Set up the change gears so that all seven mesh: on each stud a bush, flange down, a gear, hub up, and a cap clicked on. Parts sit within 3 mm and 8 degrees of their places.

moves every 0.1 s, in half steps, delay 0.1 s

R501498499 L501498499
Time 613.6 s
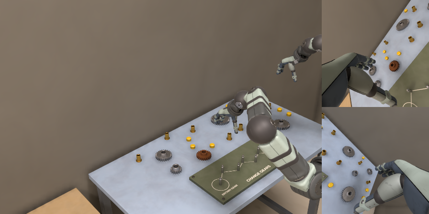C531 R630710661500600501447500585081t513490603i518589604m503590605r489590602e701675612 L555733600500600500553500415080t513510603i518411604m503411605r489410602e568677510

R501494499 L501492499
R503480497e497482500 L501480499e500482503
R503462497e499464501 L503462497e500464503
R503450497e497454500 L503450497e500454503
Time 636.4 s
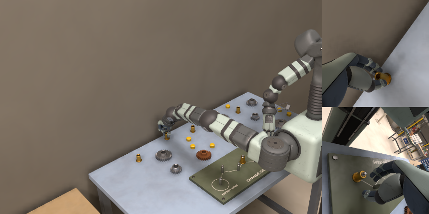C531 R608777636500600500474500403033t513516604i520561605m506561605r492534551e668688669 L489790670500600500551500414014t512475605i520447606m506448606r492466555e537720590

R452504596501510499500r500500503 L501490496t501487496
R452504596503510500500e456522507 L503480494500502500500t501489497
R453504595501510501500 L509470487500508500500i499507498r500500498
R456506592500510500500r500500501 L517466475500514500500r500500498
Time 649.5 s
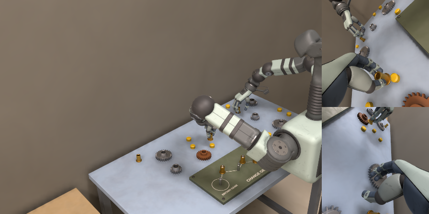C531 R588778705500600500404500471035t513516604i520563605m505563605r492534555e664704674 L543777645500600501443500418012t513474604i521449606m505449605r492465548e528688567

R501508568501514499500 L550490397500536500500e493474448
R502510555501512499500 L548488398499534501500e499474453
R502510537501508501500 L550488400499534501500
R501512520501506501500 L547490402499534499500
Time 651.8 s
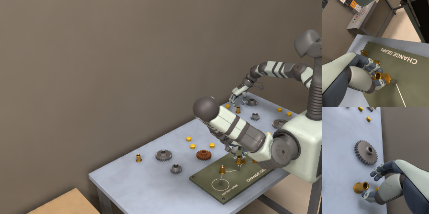C531 R588782724500600500401500484035t513516604i520563605m505563605r492534555e652714674 L567775598501600498407500463012t513474604i520449606m505449605r492464547e528676544

L500520500
L501526499
L503530497
L501530499
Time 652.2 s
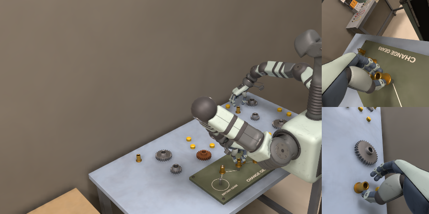C531 R588782724500600500401500484035t513516604i520563605m505563605r492534555e652714674 L567780598502600497407501463012t513474604i520449606m505449605r492464547e527679548

L501528499
L501522499
L501514499
hold
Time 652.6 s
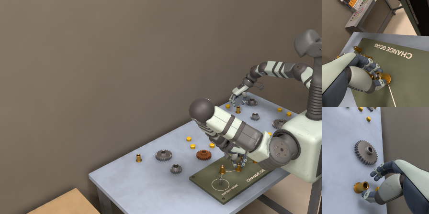C531 R588782724500600500401500484035t513516604i520563605m505563605r492534555e652713674 L567786598502600497407501463012t513474604i520449606m505449605r492464547e525683552

hold
L501500499
hold
R500502497t500501500i500499500m500498500 Lt502490497i499506498m500503499
R501514499t500504500i500496500m500495500 Lt501497500i500502500m500501500
R501528499 L501498499t500501500i500499500m500499500
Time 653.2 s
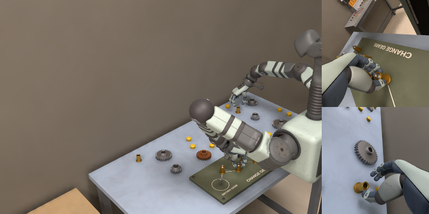C531 R588782724500600500401500484035t513516604i520563605m505563605r492534555e652714674 L567786598502600497407501463012t513474604i520450605m505449605r492464547e525683552

R503530497t500504500i500496500m501495500
R501524499t500504500i500496500m501495500 L500496497i500499500m500499500
R503514497i500496500m500495500 L500488497t500501500i500499500m500499500
R501506496t500503500i500496500m500495500 L500478497t500503500i500497500m500497500
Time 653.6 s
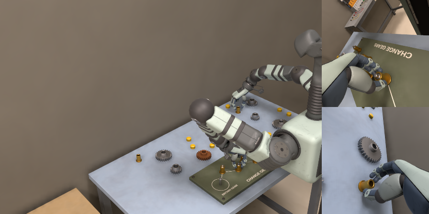C531 R588788724500600500401500484025t513520604i520558605m506557605r492534555e651718674 L567786598502600497407501463016t513476605i521448606m505448605r492464547e525683552

Rt500503500i500496500m500494500 L494466500500496500500t500507500i499492500m500493500r500501502
R503498497500498500500t500504500i500496500m500494499 L483462504500490500500t500508500i499490500m500491500r500501504
Ri500496500m500496499 L459468509500480500500t500505500r500501504
R501498496500498500500t500499500i500496500m500500499 L434480516500472503500m500496500r500501505e489504458
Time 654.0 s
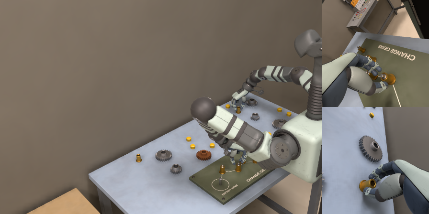C531 R588789724500600500401500483017t513523604i520553605m506551606r492534555e651718674 L566780599502600497408501460027t513482605i520441606m505442605r492465549e526680547

R500498497501496499500 L416490522500466503500m500498500r500501504
R500498497t500505499i499499500m500497499 L409494523501464501500r500501504
R500490497500498500500t501511497i499499499m500495498r500500498 L406498524501464501500
R503480494t501509498i499500499m500496499 L408500525499462501500
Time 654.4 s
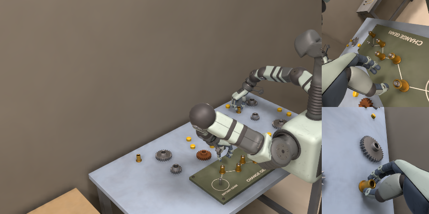C531 R588789724500600500402500481016t513522605i520550605m506551605r492534555e650719674 L550777603502600498420500440034t513484605i520437606m505437605r492466554e524681539

R503470481500496500500t500508498i499498499r500500497 L408502525499462501500
R504466466500492500500i499496499m499496499 L408502525500462503500
R505466446500488500500t500508498m499495498r500500498 L408502525501462501500
R507472426500486500500t500509498i500495499m499494498r500500498 L408500525501462501500
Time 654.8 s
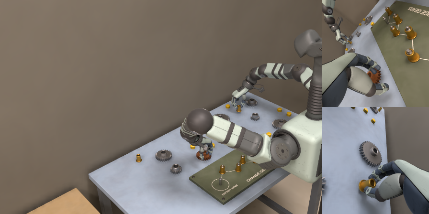C531 R588784721500600500402500478014t513524604i520552605m506550605r492534553e653713674 L530778608502600497439499421034t513484605i520437606m505437605r492466555e522684536

R508476408500482500500t501510497r500500498e549460499 L408500525501462501500
R508480398499480501500t501511497i499495498r500500498 L408502525500462503500
R507484391499478501500r500500498 L407502526500462503500
R508486386500478500500r500500498 L407500526502462504500
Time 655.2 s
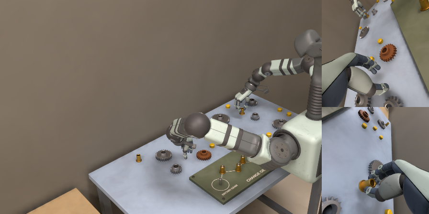C531 R590779703500600500406500466013t513525604i520552605m505549605r492534550e664704674 L510778613502600498463499407034t513484605i520437606m505437605r492466555e519689538

R508486386499478499500 L408500525503460503500
R509486388499480499500 L408502525501462501500
R509488388499480501500t500510498r500501499 L408502525501462501500
R508488386499478501500e514492496 L409502526501462501500
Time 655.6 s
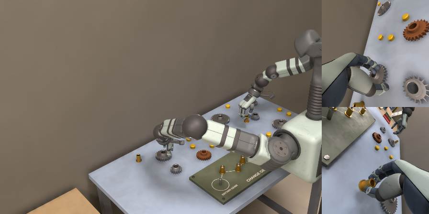C531 R591777680500600500412501452013t513525604i520552605m505549605r492534549e672698673 L489779619501600499490499400034t513484605i520437606m505437605r492466555e518694543

R508486386499478499500e505494497 L409502526501462501500
R507486388499478499500e497490497 L411502525501462501500
R507488391499478501500t500510497r500501499 L420506520500466503500
R508488392499480501500 L430506518500470503500
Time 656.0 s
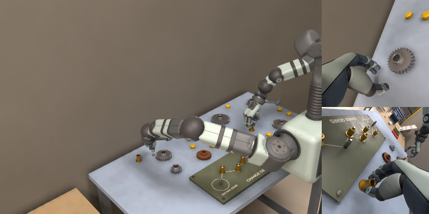C531 R593774657500600500421500439013t513525604i520552605m505549605r492535548e674696672 L470780624501600500518500402034t513484605i520437606m505437605r492466555e516702551

R509490400500482500500 L446508516501476501500
R508492410500484500500 L457508512501480501500
R506496427500486500500 L472510507501486501500
R505498443497488500500 L485510502500490500500
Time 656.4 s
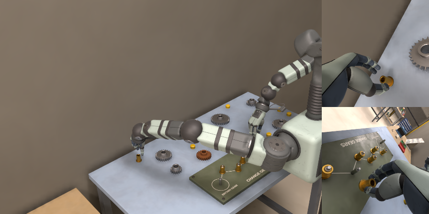C531 R595773636500600501430500429013t513525604i520552605m505549605r492536547e671692671 L457782627501600500535500406034t513484605i520437606m505437605r492466555e517711560

R505502459497492500500 L494506500
R504504474500494500500
R504502487
R503500494
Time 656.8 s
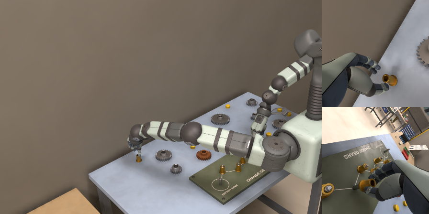C531 R595773627500600500434500424013t513525604i520552605m505549605r492536547e667692670 L454783628501600500540500408034t513484605i520437606m505437605r492466555e518715563

hold
hold
L504498498
Rt500510497m500494497
R501500501
